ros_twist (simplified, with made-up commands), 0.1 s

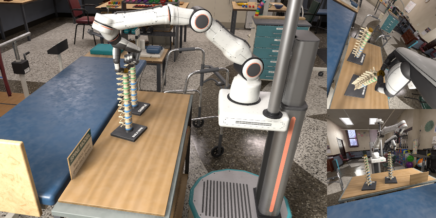R 659 103 372, 0 0 -100, -47 -88 0, 11, tips 24 43 154, 25 86 157, 9 64 89, -14 60 79, -31 60 72. Base. Camera 254 1429 903, 14 -87 -48, -99 -16 0

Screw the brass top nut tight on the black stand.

twist: {linear: {x: 0.001, y: 0.004, z: -0.008}, angular: {x: 0.00, y: 0.00, z: 0.00}}
gripper: {position: 0.013}
thumb: {thumb_x: 0.003, thumb_y: -0.014, thumb_z: 0.002}
index: {index_x: 0.002, index_y: 0.018, index_z: 0.005}
middle: {middle_x: 0.000, middle_y: 0.000, middle_z: 0.000}
ring: {ring_x: 0.000, ring_y: 0.000, ring_z: 0.000}
little: {little_x: 0.000, little_y: 0.000, little_z: 0.000}
cmd_vel: {linear: {x: 0.000, y: 0.000}, angular: {z: 0.00}}
